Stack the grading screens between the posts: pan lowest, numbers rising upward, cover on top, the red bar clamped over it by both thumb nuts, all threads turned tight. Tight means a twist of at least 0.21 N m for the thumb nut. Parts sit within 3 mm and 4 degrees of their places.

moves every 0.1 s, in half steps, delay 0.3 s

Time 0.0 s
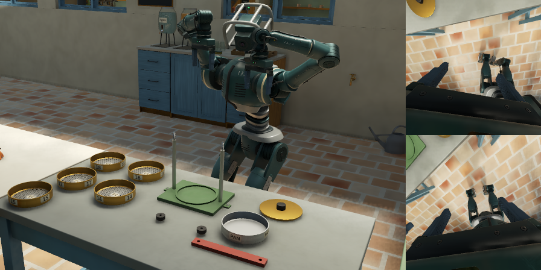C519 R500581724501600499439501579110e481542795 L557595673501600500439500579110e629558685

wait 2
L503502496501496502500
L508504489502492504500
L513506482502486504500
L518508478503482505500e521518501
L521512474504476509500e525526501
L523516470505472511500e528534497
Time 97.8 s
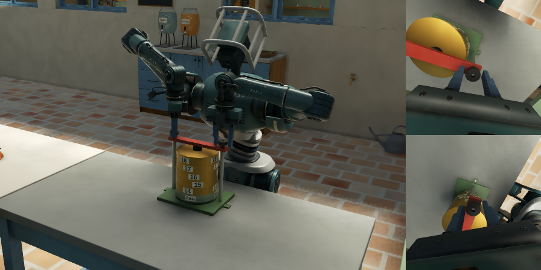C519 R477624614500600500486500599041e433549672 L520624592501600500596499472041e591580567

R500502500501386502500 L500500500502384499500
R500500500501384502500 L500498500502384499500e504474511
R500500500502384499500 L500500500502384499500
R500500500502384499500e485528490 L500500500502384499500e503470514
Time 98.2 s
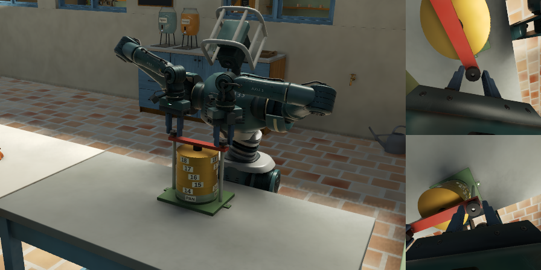C519 R477624614500600500417500556041e427556669 L520624592500600500586500552041e592575569

R500502500500384500500 L500500500502384499500
R500500500501384502500 L500498500502386499500
R500500500503386501500e489528488 L500500500502386499500e501472515
R499500498503386501500 L499500498500384500500
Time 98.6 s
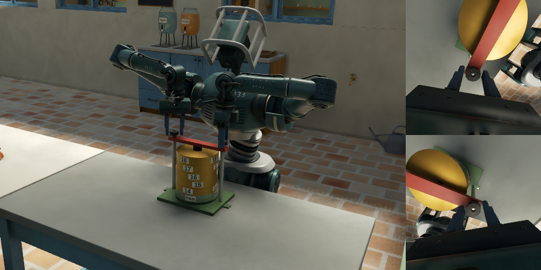C519 R477624614500600500403500476041e423563666 L520624592500600500519499598041e593570571

R500500500500384500500e491524491 L500500500499384498500
R500500500500384500500 L498500501502386499500e500470521
R500500500500384500500 L498498501502386499500
R500500500501384502500e494524489 L500498500502384499500
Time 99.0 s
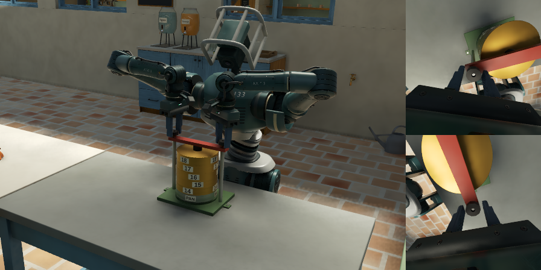C519 R477624614500600500452500412041e421569663 L520624592500600500440500580041e594564574

R500500500501386502500 L500500500502384499500
R500500500503386501500 L500500500500384500500e499464528
R500502500502384499500 L500500500500384500500
R500500500500384500500e495522491 L500498500500386500500e495464532
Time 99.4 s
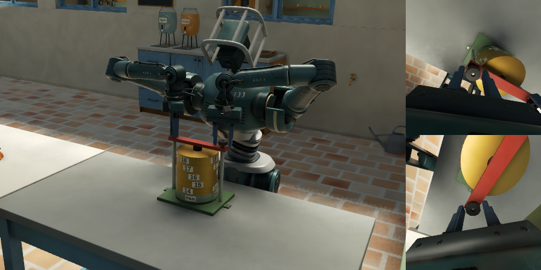C519 R477624614500600500533500406041e419574661 L520624592501600500400501509041e594558579

R500500500500384500500 L500500500502394499500
R500500500501384502500e498518492 L500500500500430500500
R500502500503392501500
R500500500500430500500 L500500500500496500500
